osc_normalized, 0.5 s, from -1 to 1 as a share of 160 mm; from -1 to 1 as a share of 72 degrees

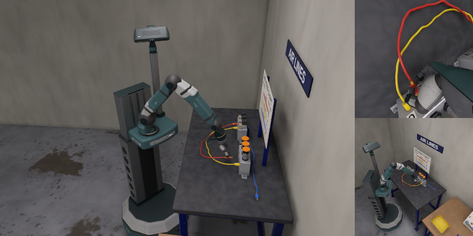R 565 241 64, 78 -16 -60, -44 54 -71, 3, tips 19 34 106, 19 59 107, 6 45 62. Base. Camera 1401 -788 1190, -67 52 -53, 63 77 -5

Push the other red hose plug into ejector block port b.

[0.037, 0.107, -0.082, -0.032, 0.003, 0.066, 1.00, -0.006, -0.035, 0.031, -0.008, 0.030, 0.025, 0.000, 0.001, -0.010, 0.000, 0.000, 0.000]
